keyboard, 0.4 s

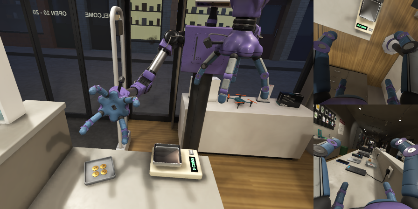R -144 302 492, 11 -16 -98, -87 46 -17, 180, tips 0 -100 179, 100 0 179, 0 100 179, -100 0 179. L 255 199 552, 0 100 0, -87 0 49, 195, tips 0 110 179, 110 0 179, 0 -110 179, -110 0 179. Camera 544, 2 45 89, 100 -4 0

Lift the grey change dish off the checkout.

R> a3 f21 s55 k2 e16 l7
